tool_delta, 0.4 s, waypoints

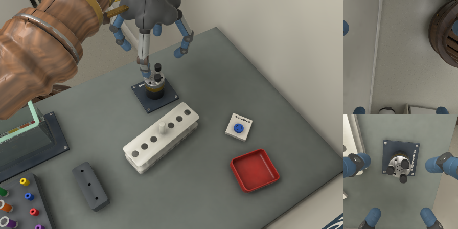R -38 495 478, 0 100 0, 16 0 99, 117, tips 0 -73 179, 63 0 179, 0 63 179, -63 0 179. L -165 578 964, 0 100 0, -6 0 -100, 195, tips 0 110 179, 110 0 179, 0 -110 179, -110 0 179. Base. Camera 688, 2 86 50, 100 -2 0

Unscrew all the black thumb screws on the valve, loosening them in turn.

R500500510500500500472t500518500i487500500m500487500r513500500 L500500500500500500500
